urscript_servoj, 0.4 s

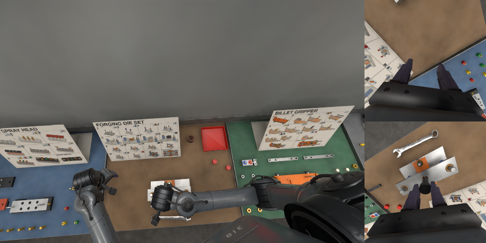R joints -2 9 -67 106 18 -97 89, 202 51 194, 0 0 -100, 64 77 0, 29. L joints -5 -1 9 95 -17 -89 28, 396 281 147, 0 0 -100, -35 94 0, 63. Torso joints 769. Base. Head -29 69. Camera 209 -27 996, 32 -17 -93, -48 -88 0
servoj([-0.0298, 0.1582, -1.1701, 1.8431, 0.3195, -1.6928, 1.5534]) # right
rq_move(176) # right
servoj([-0.0911, -0.0135, 0.1598, 1.6524, -0.2957, -1.5605, 0.4916]) # left
rq_move(84) # left
set_torso([0.769])
set_base([0.000, 0.000, 0.0000])
set_head([-0.5002, 1.1980])

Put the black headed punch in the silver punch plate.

servoj([-0.0426, 0.1521, -1.1590, 1.8045, 0.3189, -1.6530, 1.5424]) # right
rq_move(255) # right
rq_move(86) # left
set_base([0.000, 0.000, -0.0003])
